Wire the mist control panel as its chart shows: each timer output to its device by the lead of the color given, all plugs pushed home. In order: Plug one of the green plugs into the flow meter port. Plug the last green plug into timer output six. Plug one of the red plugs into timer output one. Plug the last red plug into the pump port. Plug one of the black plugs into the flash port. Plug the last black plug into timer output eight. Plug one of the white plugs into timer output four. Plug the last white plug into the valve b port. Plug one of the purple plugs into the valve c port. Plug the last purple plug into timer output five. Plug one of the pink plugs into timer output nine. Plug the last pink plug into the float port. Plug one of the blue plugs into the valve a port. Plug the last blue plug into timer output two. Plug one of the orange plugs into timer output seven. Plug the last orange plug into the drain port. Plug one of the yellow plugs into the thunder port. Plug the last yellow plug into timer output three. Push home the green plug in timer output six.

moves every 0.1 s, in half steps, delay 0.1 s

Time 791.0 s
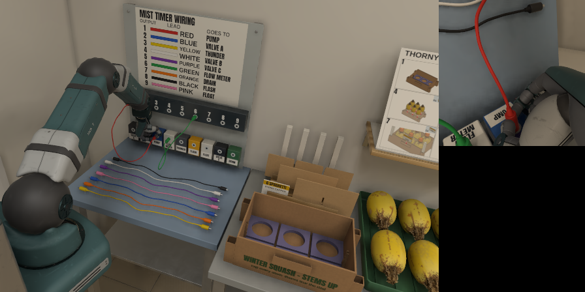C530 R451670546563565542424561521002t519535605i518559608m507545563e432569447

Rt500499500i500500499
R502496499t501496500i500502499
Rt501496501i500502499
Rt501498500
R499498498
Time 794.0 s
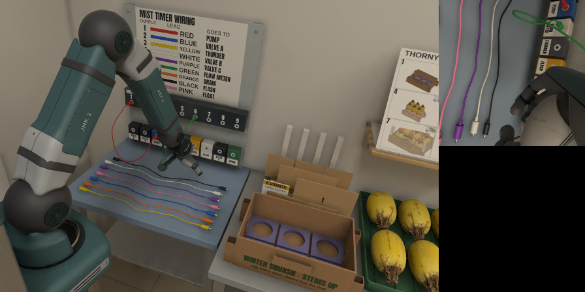C530 R501660475565576497471528591010t518530606i518565608m507544574e450535412

R588544489513532506500
R573552518513524506500
R551556547512516504500
R536556564512510504500
R525554568510506503500
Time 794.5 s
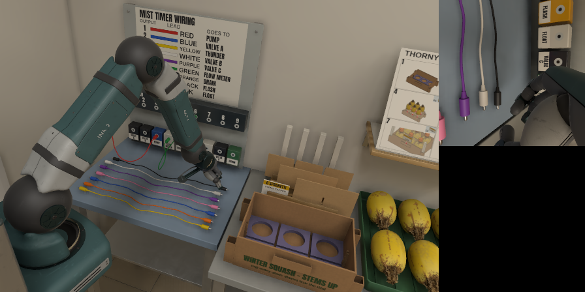C530 R520675481559580492492515599010t518530606i518565608m507544574e466551421

R516542556510504503500
R509528542507502502500
R503514525504500501500
hold
hold
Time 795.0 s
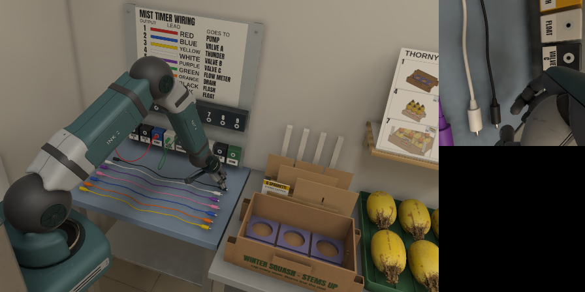C530 R523682490557582494495510599010t518530606i518565608m507544574e469560427

R498500501
R498502501
R498510507
R498520513500498500500
R498528513
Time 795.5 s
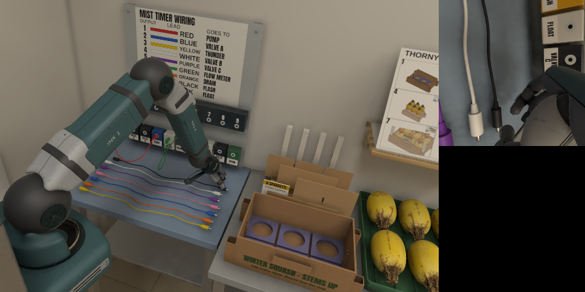C530 R523685492557582495494510599010t518530606i518565608m507544574e469562428

R498530507
R499520504503498497500
R502508506507498491500
R502502506509498490500
R502502506510500492500
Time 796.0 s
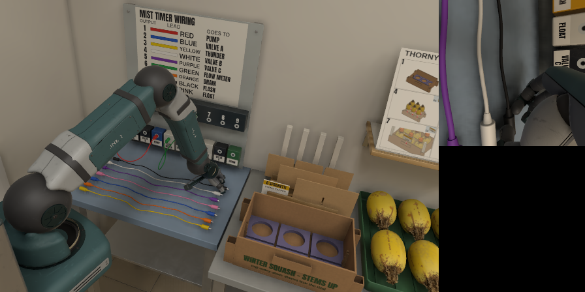C530 R523689494561579500493506600009t518530606i518564608m507544574e470567431

R501504504511500494500
R501502504509500495500
R501502502506500498500i499500500
hold
Ri499501501
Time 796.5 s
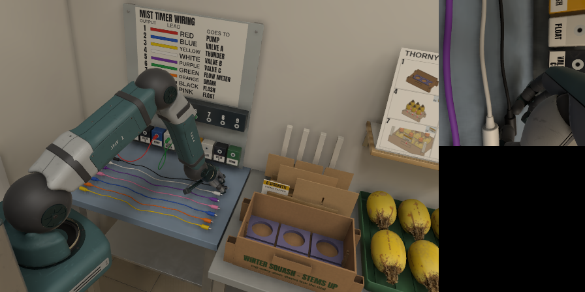C530 R523689495564577504493500600009t517530606i518564607m507544574e470568431

R502500499500500500500t500503501i500497501
Rt500505501i500496501
Rt500504500i500495500
R500502500t500503500i501494500
Rt500500499i500499500
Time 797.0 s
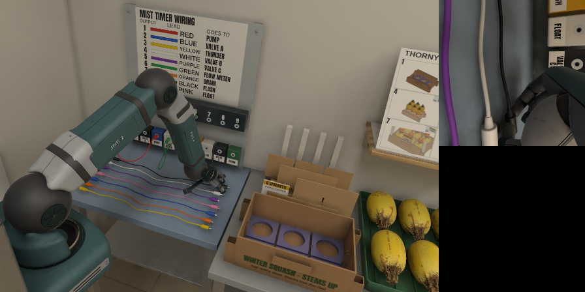C530 R524689495564577504493500600004t517533607i518560608m507544574e470568431

Rt501503497i501495497m500500499
Rt502510493i503489493m500500497
Rt502516491i503484490
Rt502514493i502487493m500500497
Rt502516491i501486491m500500497
